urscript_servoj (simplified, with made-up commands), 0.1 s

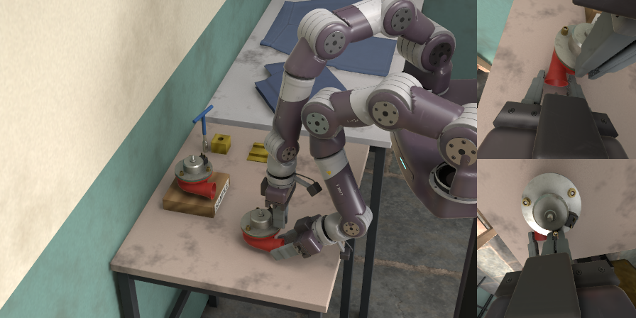R joints -24 46 37 82 -1 14 46, 406 -36 78, 1 0 -100, -37 -93 0, 9. L joints -33 79 26 101 9 -77 5, 407 3 27, 74 -30 -61, -38 -93 0, 46. Torso joints 841. Base. Camera 506 1337 1269, 0 -81 -59, -100 2 -3
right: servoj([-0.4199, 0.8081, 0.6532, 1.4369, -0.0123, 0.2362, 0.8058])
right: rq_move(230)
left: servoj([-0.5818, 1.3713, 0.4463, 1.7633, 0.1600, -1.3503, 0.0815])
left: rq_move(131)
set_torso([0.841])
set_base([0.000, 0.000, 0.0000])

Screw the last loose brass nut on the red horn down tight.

right: servoj([-0.4238, 0.8174, 0.6436, 1.4238, 0.0133, 0.2493, 1.3281])
right: rq_move(255)
left: servoj([-0.5844, 1.3681, 0.4461, 1.7666, 0.1660, -1.3452, 0.0837])
left: rq_move(152)
set_base([0.000, 0.000, 0.0001])
